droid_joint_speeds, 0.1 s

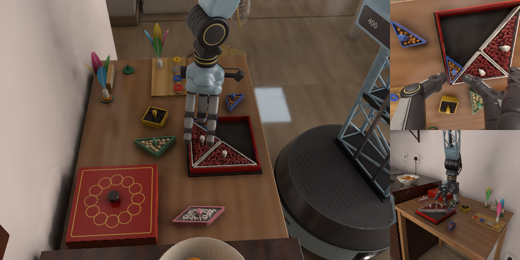R joints 18 44 11 114 -13 22 -61, 655 -85 73, 3 4 -100, 46 89 5, 32, tips 0 -29 176, 30 118 163, 0 26 178, -30 118 162. Torso joints 524. Base. Camera 924 576 818, -23 -61 -76, -94 34 0

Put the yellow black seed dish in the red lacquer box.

[-0.08, 0.07, -0.21, -0.43, 0.37, 0.27, 0.61, 0.79, 0.000, 0.000, 0.000, 0.000, 0.009, -0.008, 0.000, 0.000, 0.000, 0.000, 0.000, 0.000, 0.000, 0.000, 0.000, 0.00]
